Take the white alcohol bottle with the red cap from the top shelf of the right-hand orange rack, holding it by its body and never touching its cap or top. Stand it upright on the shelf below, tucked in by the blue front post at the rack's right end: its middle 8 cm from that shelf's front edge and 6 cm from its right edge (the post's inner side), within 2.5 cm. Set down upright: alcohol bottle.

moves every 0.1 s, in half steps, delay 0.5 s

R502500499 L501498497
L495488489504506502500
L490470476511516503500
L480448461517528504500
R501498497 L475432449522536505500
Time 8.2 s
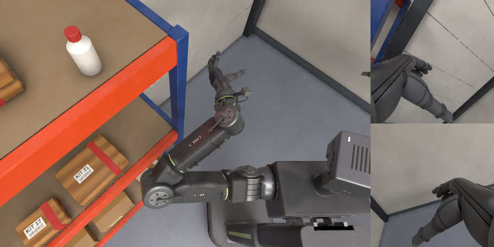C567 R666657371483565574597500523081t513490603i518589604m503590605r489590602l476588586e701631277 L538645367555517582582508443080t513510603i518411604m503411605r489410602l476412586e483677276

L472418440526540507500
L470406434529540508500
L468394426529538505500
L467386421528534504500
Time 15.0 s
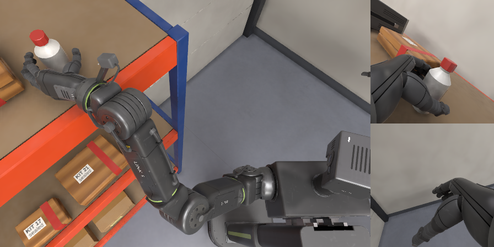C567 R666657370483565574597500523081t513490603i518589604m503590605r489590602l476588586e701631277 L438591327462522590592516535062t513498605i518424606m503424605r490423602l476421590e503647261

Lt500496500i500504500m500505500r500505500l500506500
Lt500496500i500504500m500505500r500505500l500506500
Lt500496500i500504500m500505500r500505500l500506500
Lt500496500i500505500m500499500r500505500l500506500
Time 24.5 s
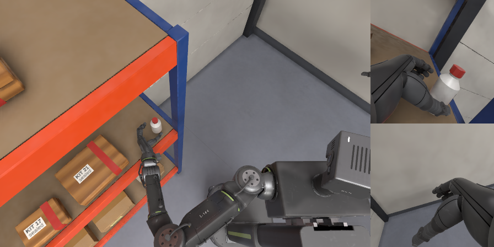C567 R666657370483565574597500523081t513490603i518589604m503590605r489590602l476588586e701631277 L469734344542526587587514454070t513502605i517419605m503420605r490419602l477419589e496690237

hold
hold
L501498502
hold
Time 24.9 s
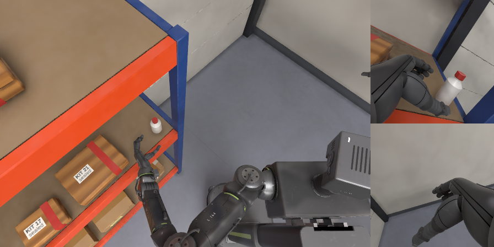C567 R666657370483565574597500523081t513490603i518589604m503590605r489590602l476588586e701631277 L469729328542527587588514454070t513502605i517419605m503420605r490419602l477419589e504678231

hold
hold
hold
hold
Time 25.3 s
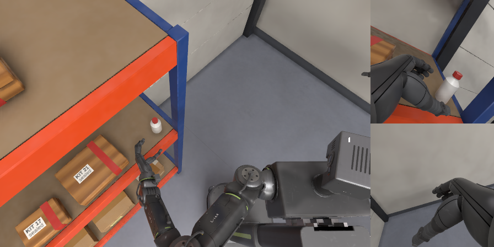C567 R666657370483565574597500523081t513490603i518589604m503590605r489590602l476588586e701631277 L471728325542526587587514453070t513502605i517419605m503420605r490419602l477419589e506676230

hold
hold
hold
hold
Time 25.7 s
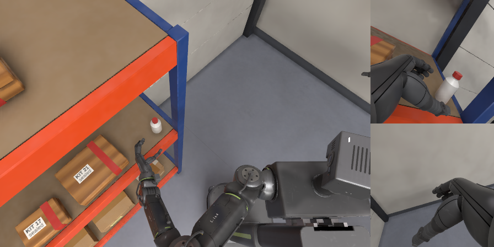C567 R666657370483565574597500523081t513490603i518589604m503590605r489590602l476588586e701631277 L471728325542526587587514453070t513502605i517419605m503420605r490419602l477419589e506676230

hold
hold
hold
hold
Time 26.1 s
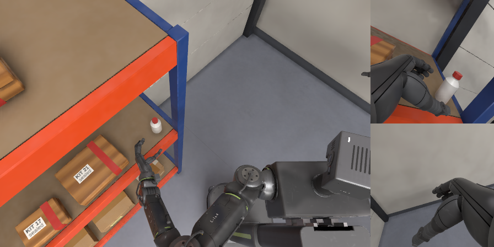C567 R666657370483565574597500523081t513490603i518589604m503590605r489590602l476588586e701631277 L471728325542526587587514453070t513502605i517419605m503420605r490419602l477419589e506676230

done
